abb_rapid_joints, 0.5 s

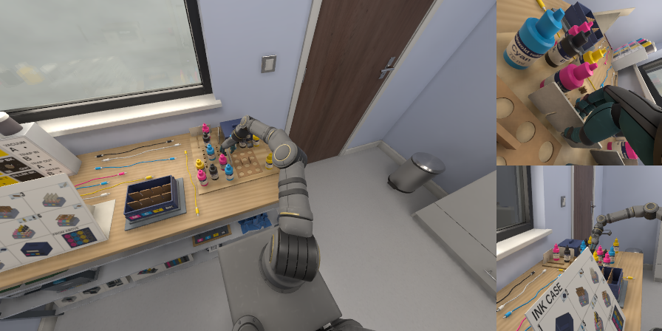R joints 30 73 51 52 -11 58 -98, 630 28 61, 21 -1 -98, 5 100 0, 19, tips 13 23 105, 20 55 106, 6 56 106. Torso joints 544. Base. Camera 12 133 711, 59 -21 -78, -33 -94 0
MoveAbsJ [30.1,73.2,51.0,52.5,-11.0,58.4,-98.5], vmax, fine, tool0;
g_MoveTo 19.2;
Set_thumb [12.7,23.5,104.9];
Set_index [20.1,54.9,105.5];
Set_middle [5.9,55.6,105.8];
Set_torso [544.0];
Set_base [0.0,0.0,0.0];

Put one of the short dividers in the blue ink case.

g_MoveTo 0.7;
Set_thumb [12.7,34.6,104.1];
Set_index [20.3,45.1,104.7];
Set_middle [5.2,45.7,105.0];
Set_base [0.1,0.1,0.0];
